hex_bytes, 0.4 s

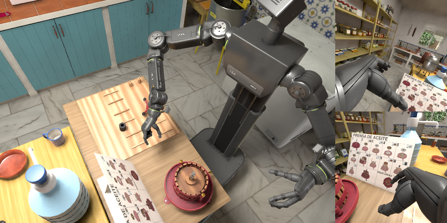R -5 973 530, 34 79 -51, -83 -1 -56, 39, tips 13 3 104, 13 74 105, 5 36 62, -9 33 56, -18 33 50. L 366 682 225, -85 49 20, 29 12 95, 81, tips 13 10 103, 18 -89 104, 3 -89 105, -11 -90 102, -24 -88 86. Base. Camera 1960, 5 81 58, 100 -6 0

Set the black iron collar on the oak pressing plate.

39A9036687498A68FE818800800800800800800800800800800800800800800800800800800800800800000800800800800800800800800800800800800800800800800800800
